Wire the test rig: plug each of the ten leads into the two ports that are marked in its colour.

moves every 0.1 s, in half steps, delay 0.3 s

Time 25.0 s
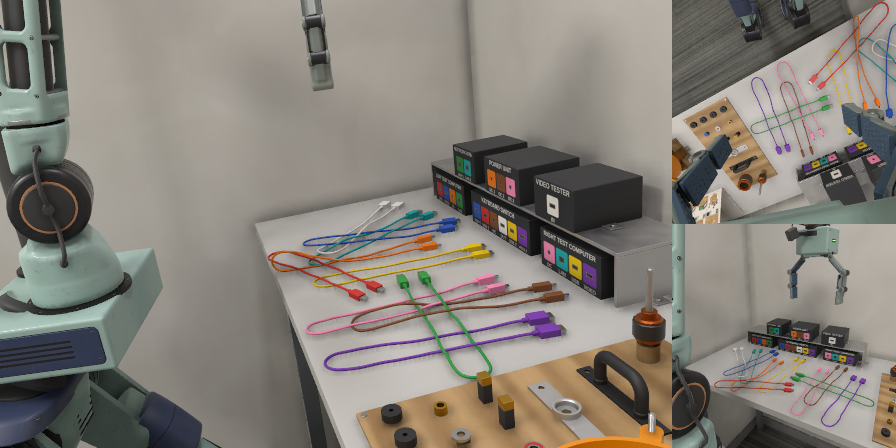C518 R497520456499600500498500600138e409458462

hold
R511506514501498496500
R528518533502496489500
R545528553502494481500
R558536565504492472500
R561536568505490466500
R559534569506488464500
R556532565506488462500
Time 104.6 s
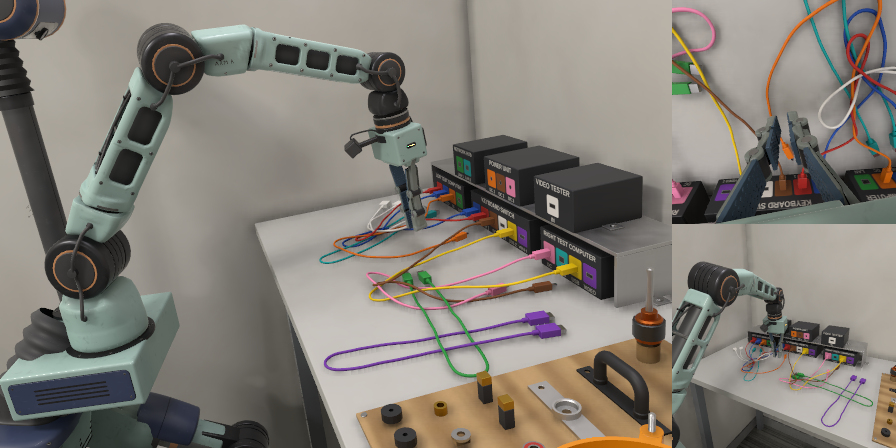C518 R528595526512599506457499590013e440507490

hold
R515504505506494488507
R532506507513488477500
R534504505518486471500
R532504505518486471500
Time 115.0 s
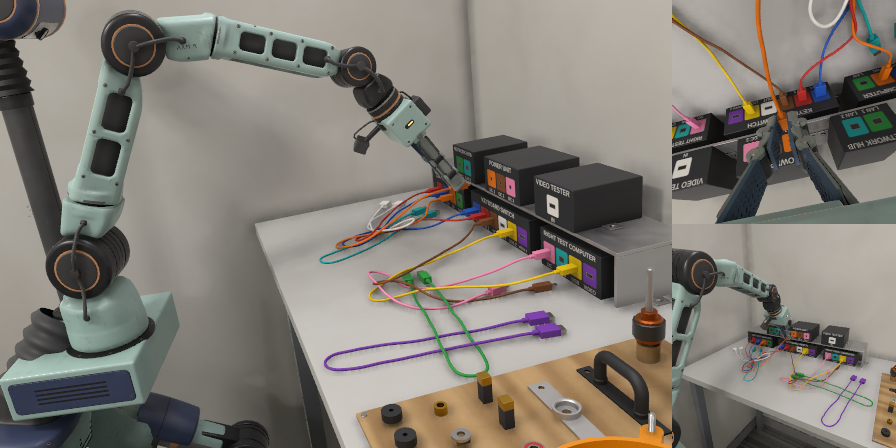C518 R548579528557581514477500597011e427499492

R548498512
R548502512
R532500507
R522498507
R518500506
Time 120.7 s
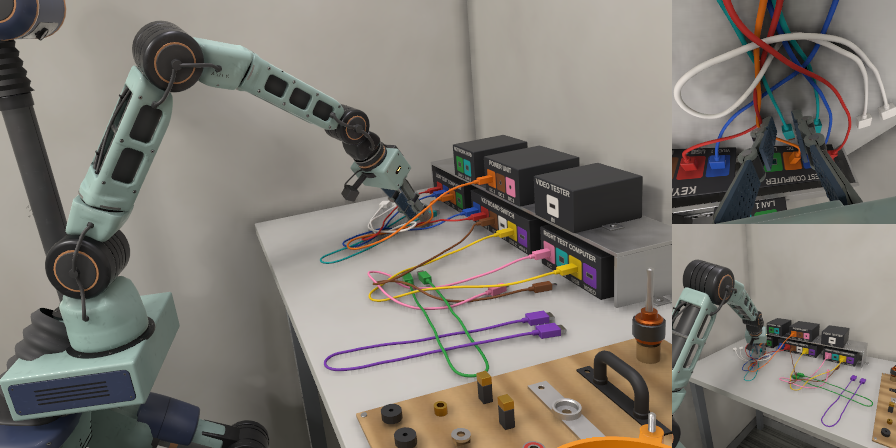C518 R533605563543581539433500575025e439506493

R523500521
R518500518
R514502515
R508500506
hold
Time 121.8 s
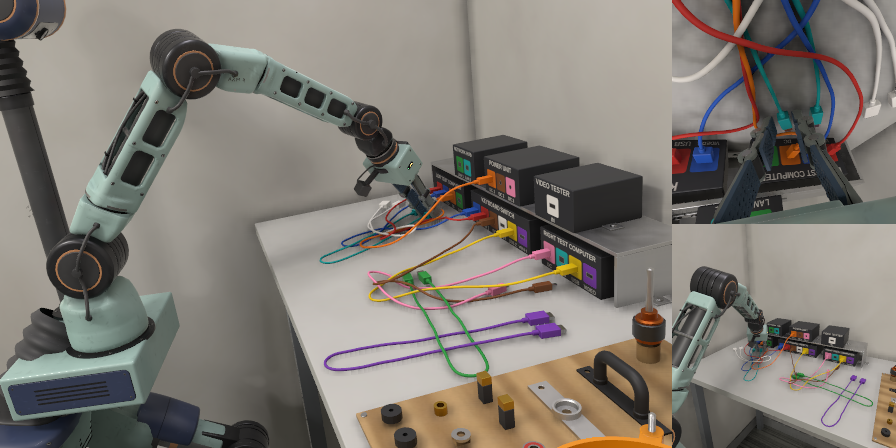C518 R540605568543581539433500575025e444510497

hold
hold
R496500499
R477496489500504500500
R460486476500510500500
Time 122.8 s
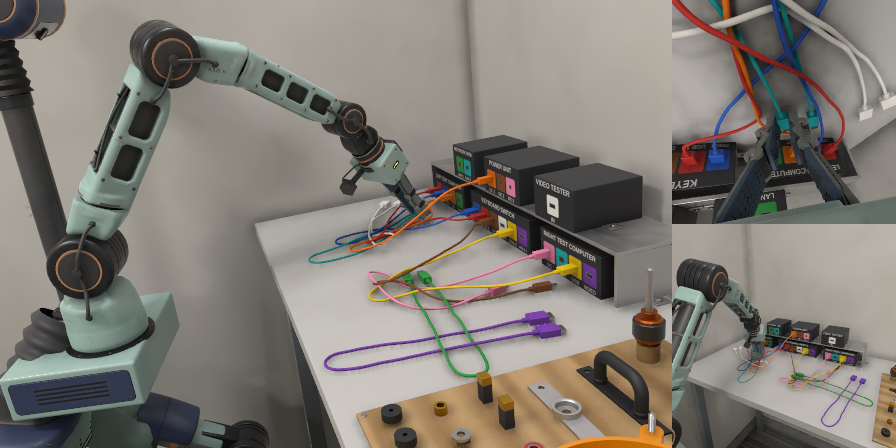C518 R532600564548581534442500581014e431502499

R531444466500534500500
R532446462500528498500
R529454467500518498500
R527472482500510500500
R524492497
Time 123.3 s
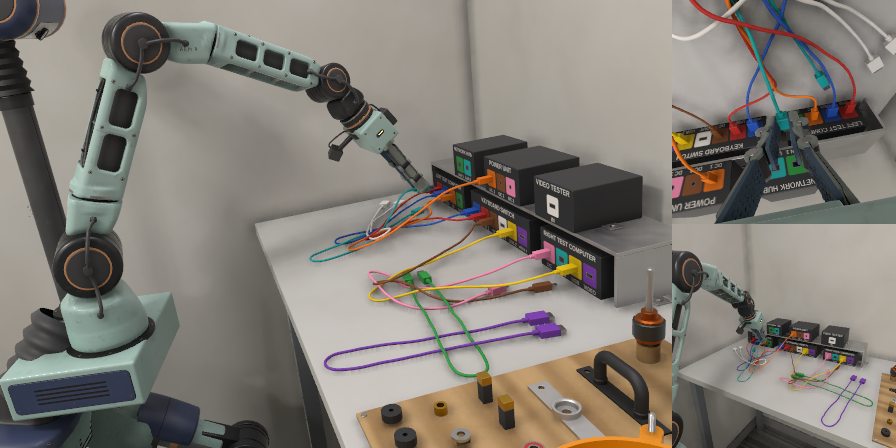C518 R537582555556581516473500596014e424499504

hold
R504500501
hold
hold
R524500507501500494500
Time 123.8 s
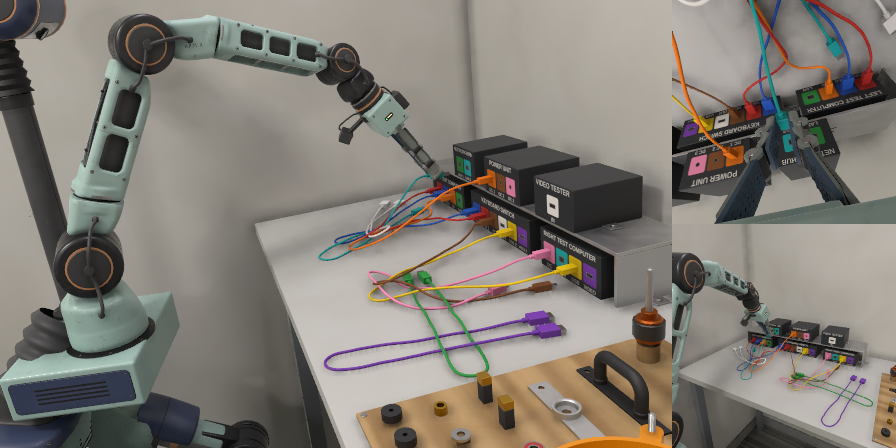C518 R542579553556581513477500597014e426500505

R546500512502500491500
R544502513501500494500
R532498507
R526498508
R528500508
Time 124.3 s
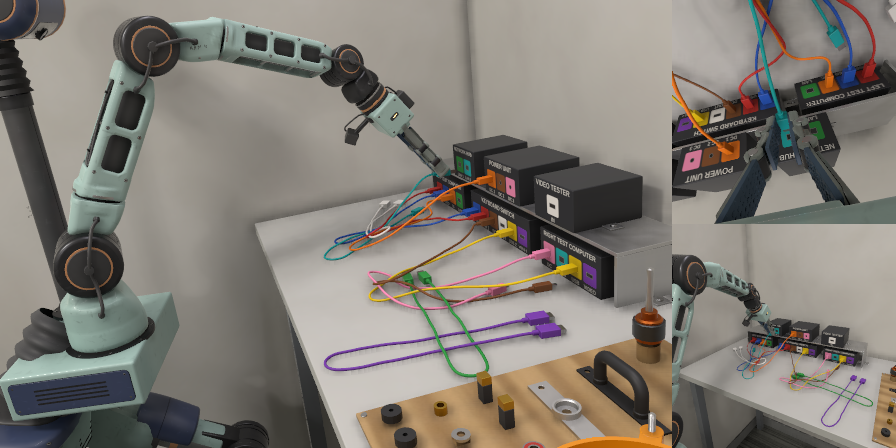C518 R549579555560579513477501597014e430503507

R528500508
R530500507
R526500506
R519500504
hold
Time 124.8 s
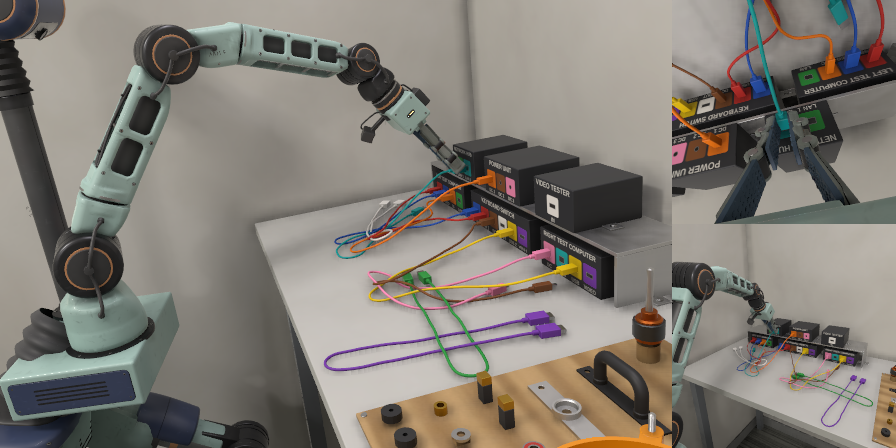C518 R554578556559580513477501597014e436506509

hold
R509500502
R502500500503500495510
R500500498502500498506
hold
hold
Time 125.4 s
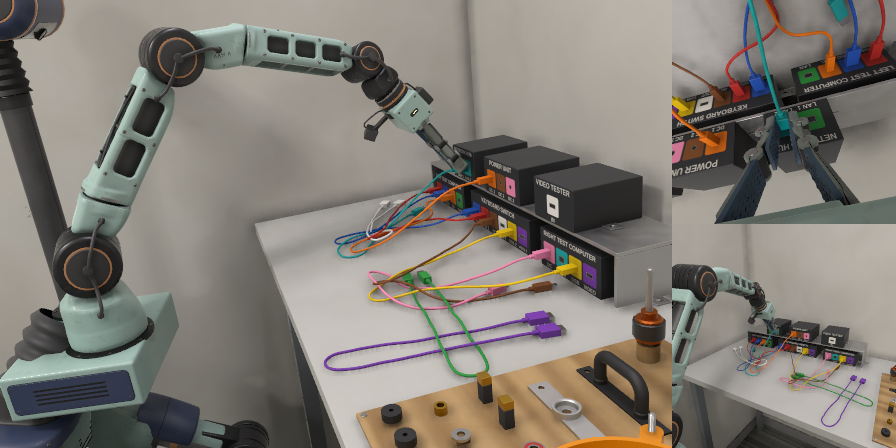C518 R555578556560579514477500597016e435506509

R498496498
R492474494
R488456482500500500506
R490460447
R499480412500502500500
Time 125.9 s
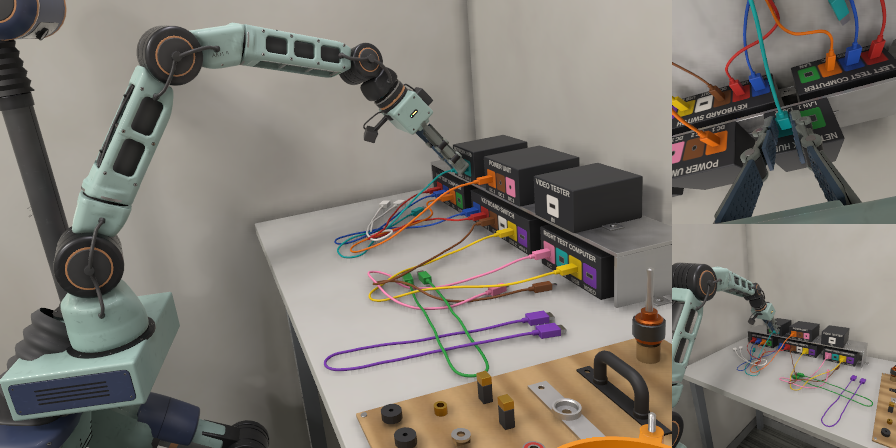C518 R554578556560579514477501597020e434505508

R503498395
R502508393500504502500
R502514391
R502516391500504502500
R503520395500504502500
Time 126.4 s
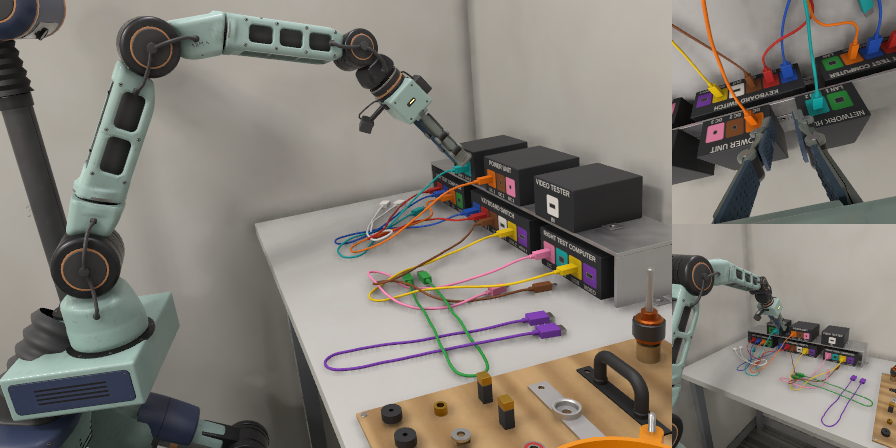C518 R553572534560579513479500598026e428500498

R504524392498506500500
R503528395498506500500e501500461
R501530397498504502500
R502530393500504502500
R503530397500504502500
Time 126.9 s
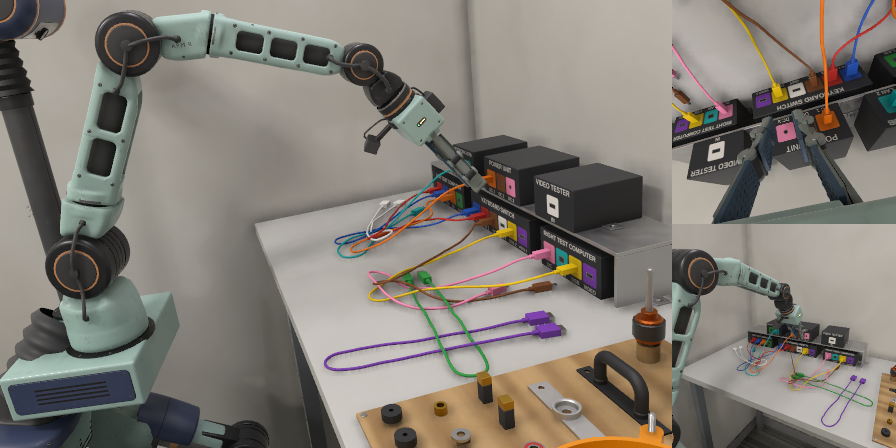C518 R553577505560579510483500599026e427499488

R503530395498506502500
R503530395
R503528397500504500500
R503530395500506500500
R503530395
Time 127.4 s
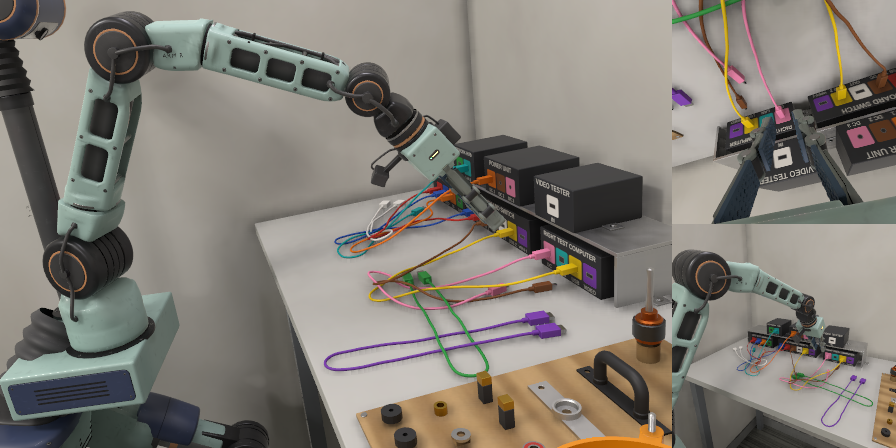C518 R553585479559581508486500599026e429501476

R501530395498504502500
R501528397
R502528399498504500500
R503524413
R502518438500502500500
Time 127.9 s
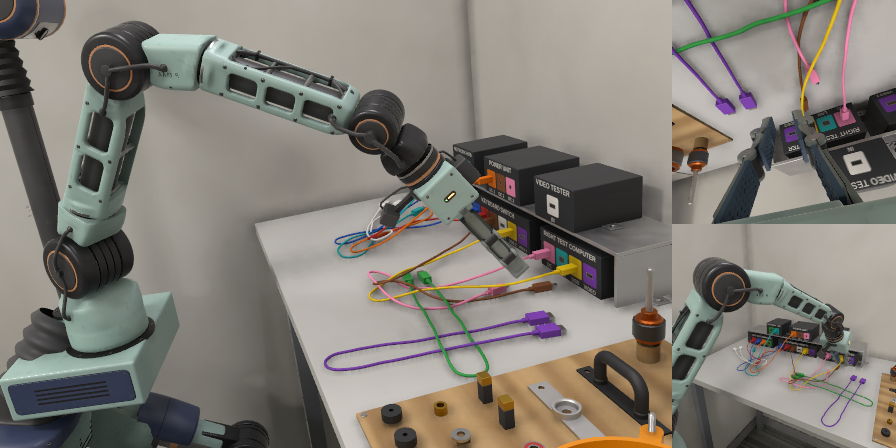C518 R554593448558581506490500599026e433506463

R501510467
hold
hold
hold
R508512500
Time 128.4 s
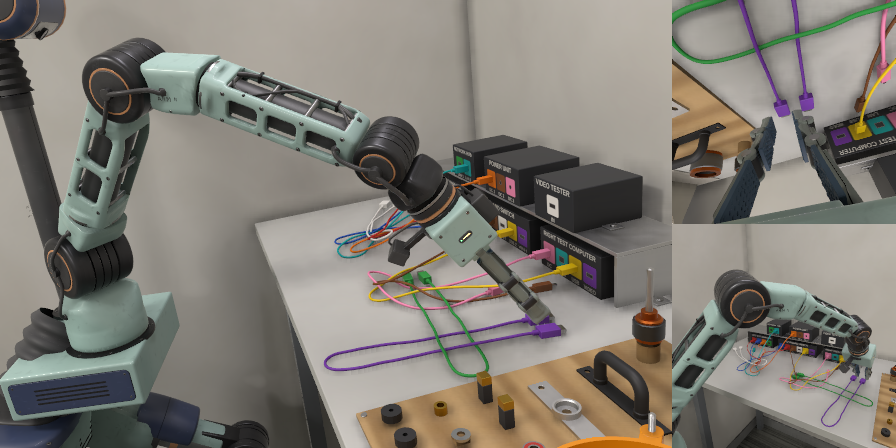C518 R554598434558581506491499600026e435511456

R515524501500502500500
R516530500
R513526501
R508520500
R504514501
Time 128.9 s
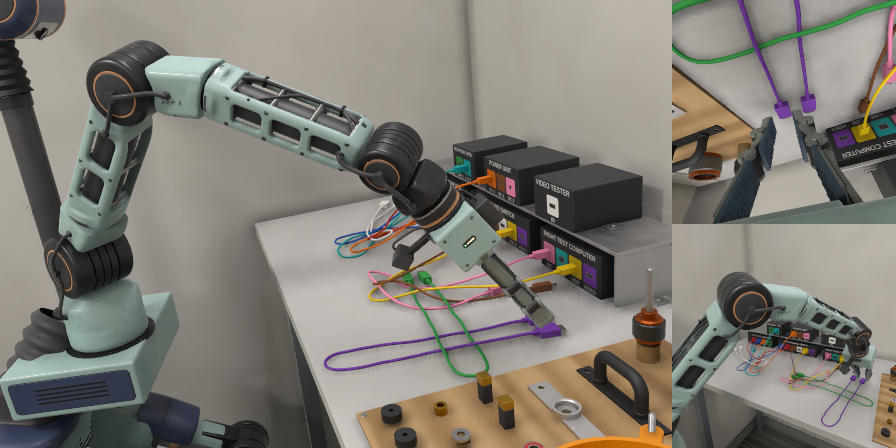C518 R556602434558581505492500600026e438513456

hold
hold
hold
R500500500500500500474
hold
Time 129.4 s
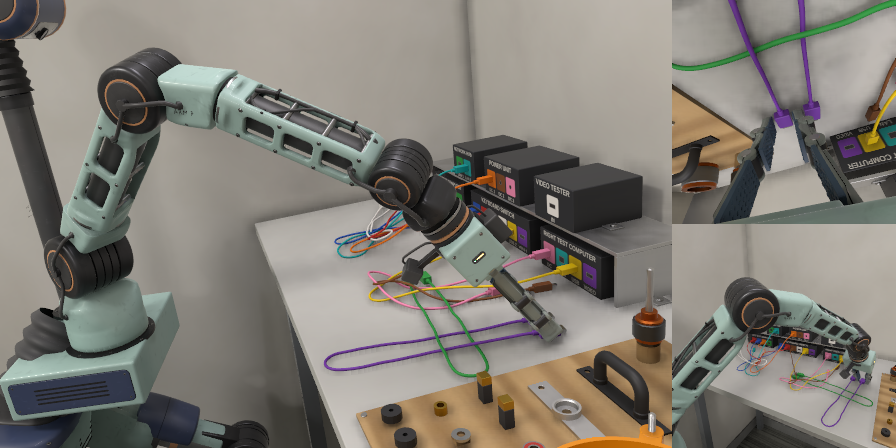C518 R557605434558581505492500600026e439514455

hold
hold
hold
hold
R501486504
R500462510
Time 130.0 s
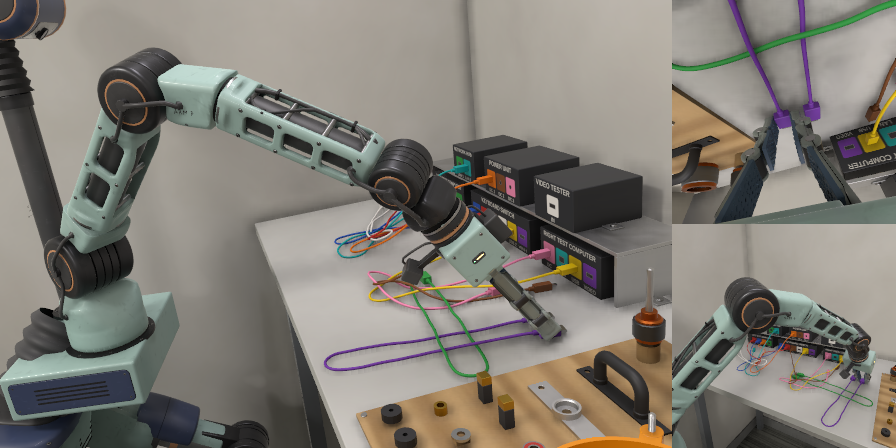C518 R557605434558581505492500600019e439514455

R496454538500498500500
R492466576500496500500
R492482600500494500500
R491486607500492500500
R489490605500490502500
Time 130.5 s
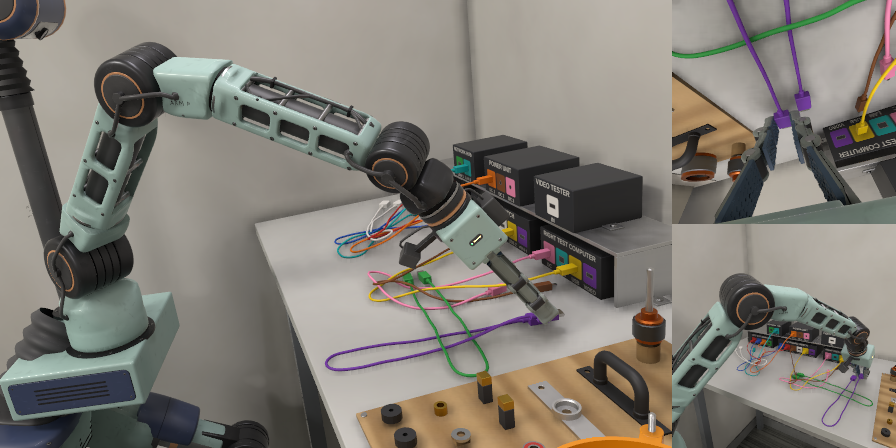C518 R557598440558581505491500600019e436510460

R490494609500490502500
R492496608500490500500
R492498608500490500500
R489504607500490500500
R491512605502492500500
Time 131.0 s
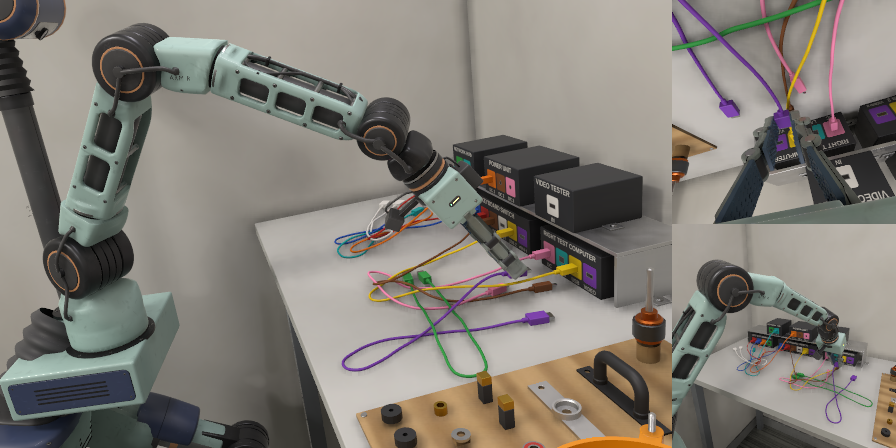C518 R555595469557581509484500599019e433504472

R491518594502494500500
R492520584
R501516559500498500500
R512508528
R514502509
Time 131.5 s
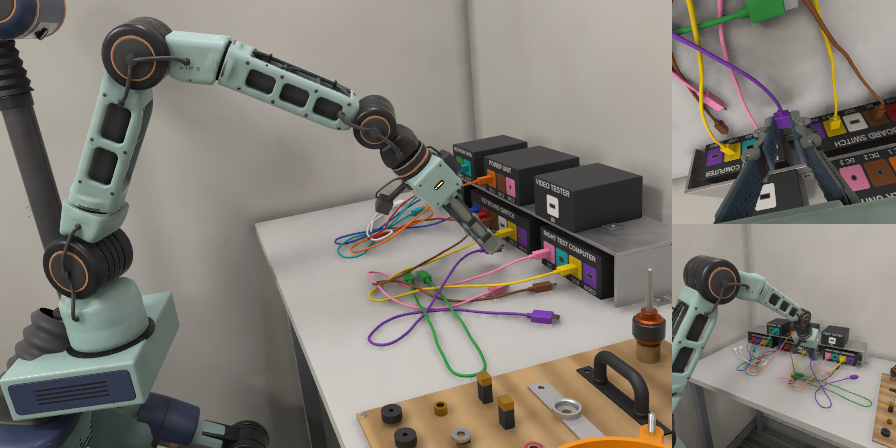C518 R553598496557581514477500597019e434503482

hold
R502500500
hold
hold
hold
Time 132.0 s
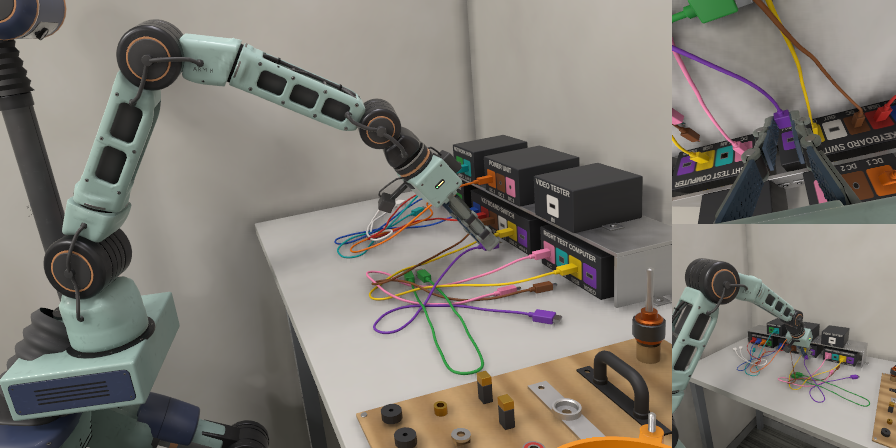C518 R555599502557581514476500597019e436504484

R524498507
R546498512
R548500512
R533498509
R526498506
R524500505
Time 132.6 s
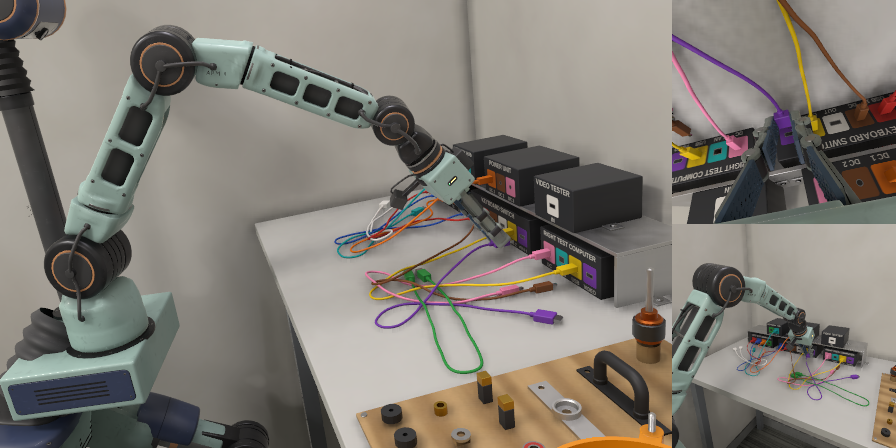C518 R562599504556582514476500597019e442508485

R524502507
R530502507
R526502506
hold
hold
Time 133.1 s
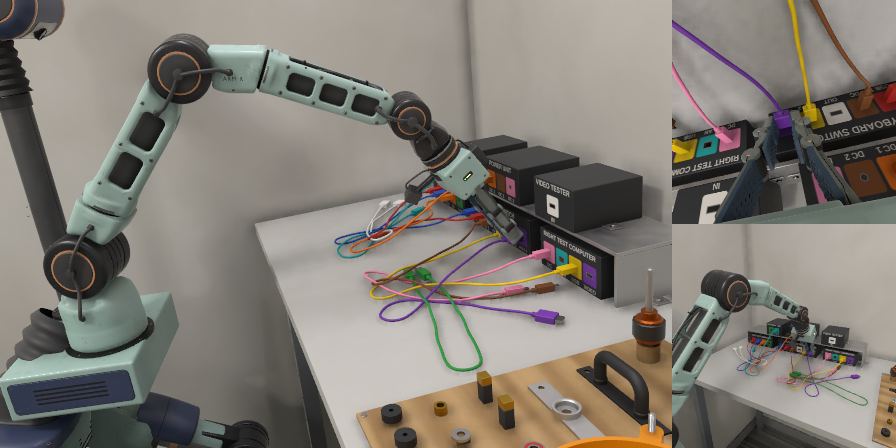C518 R567599505555583513476500597019e446511487

R509500502
R500500500501500496510
R500500498501500496506
hold
hold
R496496501
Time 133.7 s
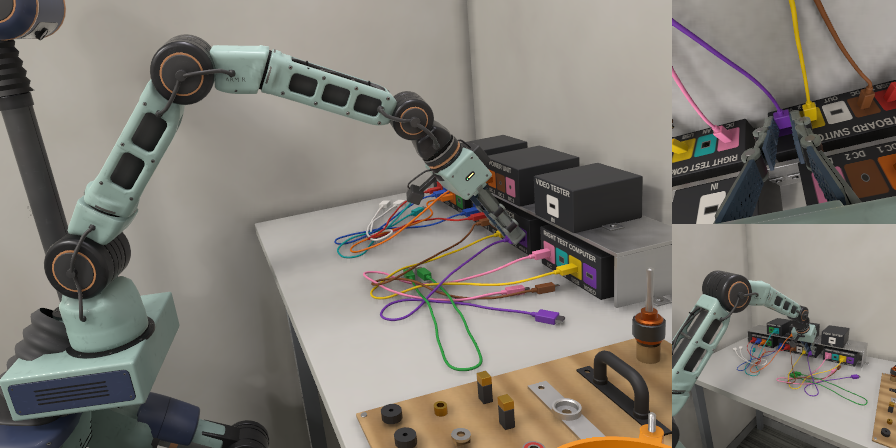C518 R567599505556581514476500597025e446511486

R485476497
R473454488500502500500
R463448463500512500500
R462460439500522502503
R475484424500532500500
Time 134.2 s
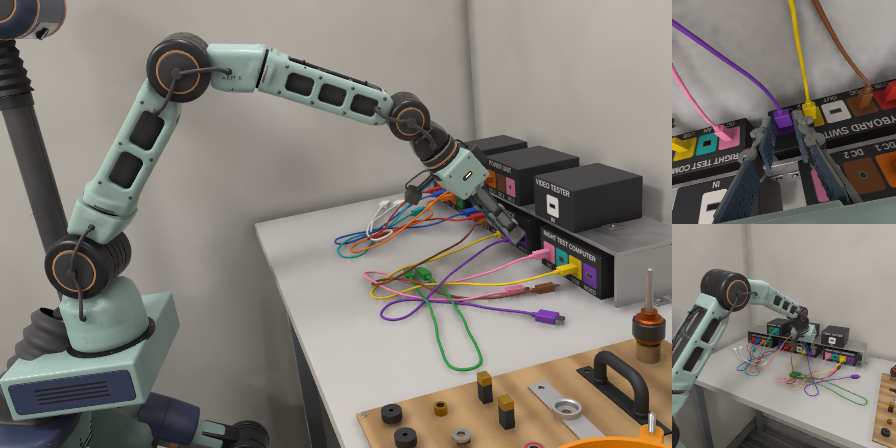C518 R564594504557581514477500597025e441508486

R492506418498536500500
R501516424498538502500
R502514428500538502500
R501512430500540500500
R501514432498540500500
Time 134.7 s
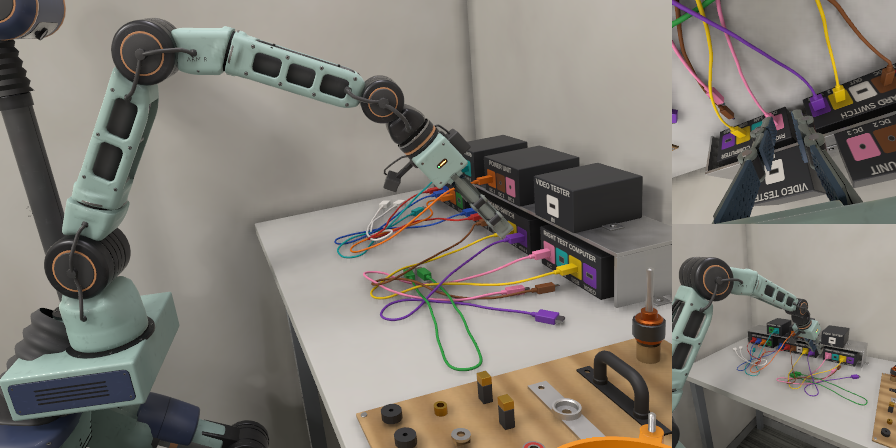C518 R558591484558581497506500600025e435503489

R501514432498538500500
R500514428500538498500
R498514420500538500500
R500518418498538500500
R501516422498532500500
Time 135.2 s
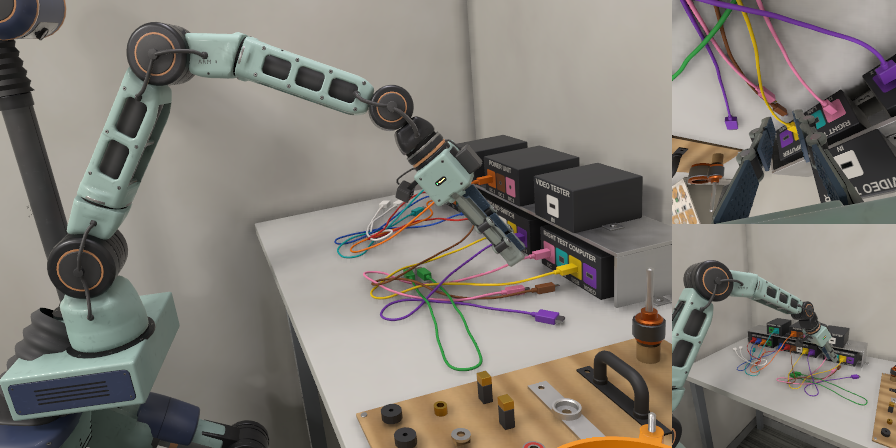C518 R558594465553581476541500591028e439506494

R500512438500522500500
R499506461
hold
hold
hold
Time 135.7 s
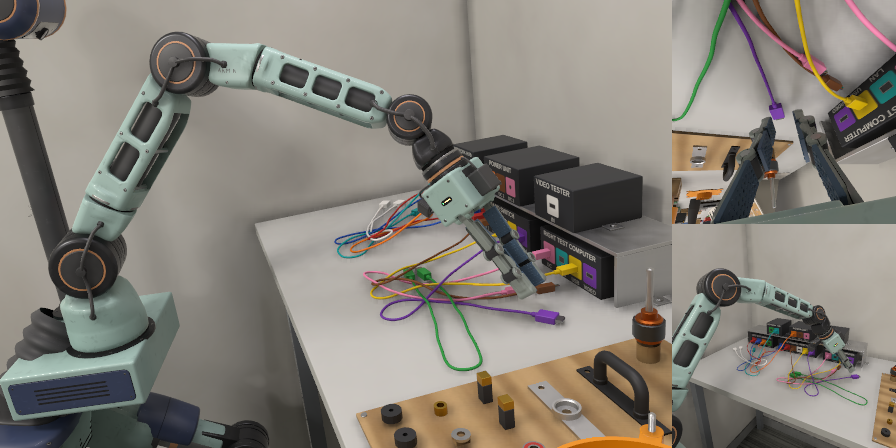C518 R558597448545582464562500579028e446511495

R507510496498504500500
R512522491500506500500
R512530491500504500500
R510526492
R507522496
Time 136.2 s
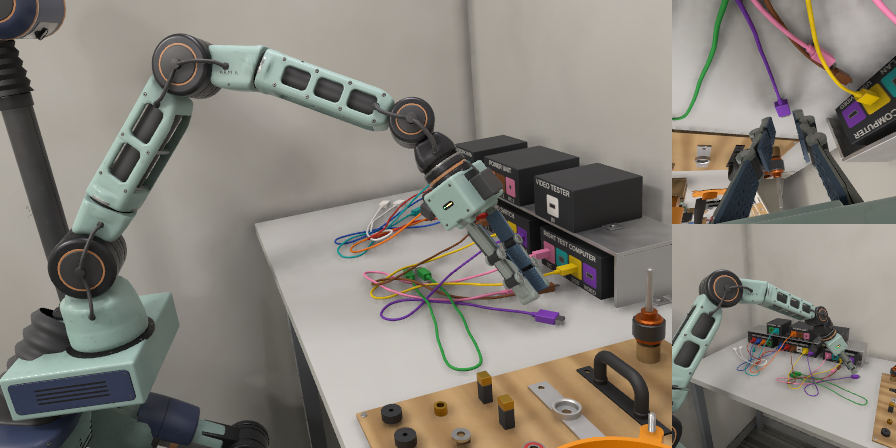C518 R559600447544581463563501577028e448513495

R503516497
hold
R500502500
R500500500500500500472
hold
